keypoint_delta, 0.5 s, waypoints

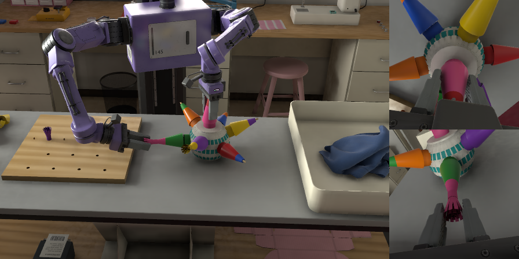R -162 876 1308, 91 37 18, 13 17 -98, 28. L 54 773 1336, 0 100 0, 35 0 -94, 40. Base. Camera 940, 0 53 85, 100 0 0

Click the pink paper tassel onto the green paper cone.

R488490501499509493496507501 L500507499498500507502500496 B500500500
